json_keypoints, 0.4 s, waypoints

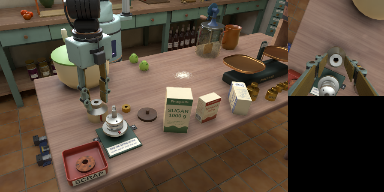R 771 -274 83, -1 0 -100, -31 95 0, 59. Camera 1420 -435 555, -72 40 -57, 48 88 2
{"arm": {"points": [771.7, -274.2, 202.5, 782.7, -311.8, 82.5, 758.4, -236.9, 82.6]}}

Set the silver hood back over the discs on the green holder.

{"arm": {"points": [771.3, -274.2, 202.5, 776.4, -292.9, 82.5, 764.4, -256.0, 82.5]}}
